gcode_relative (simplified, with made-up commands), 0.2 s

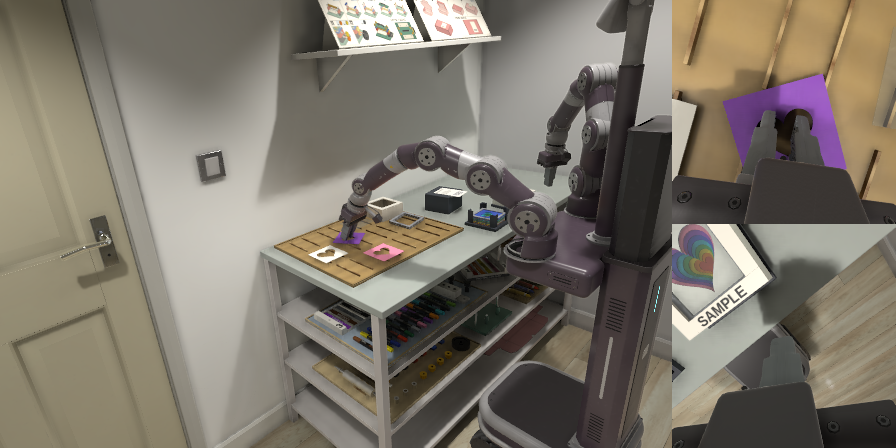R 270 -372 914, 9 -5 -99, -48 -88 0, 0. L 665 325 828, 42 5 -91, 12 -99 0, 18. Base. Camera -434 1260 1445, 72 -58 -37, -65 -75 -8

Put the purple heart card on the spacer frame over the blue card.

T2 G91 G1 X1.9 Y-0.1 Z-0.2 A-0.1 B0.1 C7.3 S17.7
